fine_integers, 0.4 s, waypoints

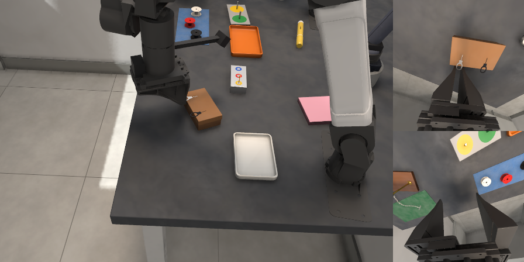R 398 -293 121, 3 1 -100, 5 100 1, 75. L 386 201 32, 0 0 -100, -49 87 0, 11. Camera 285 718 501, 9 -67 -73, -98 -17 4
39788,-29346,12109,852,31084,101,7500,38595,20127,3179,7983,-30359,54,1122

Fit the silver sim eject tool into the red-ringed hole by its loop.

39787,-29344,12109,851,31084,101,7500,39914,20522,4032,7807,-30442,77,122
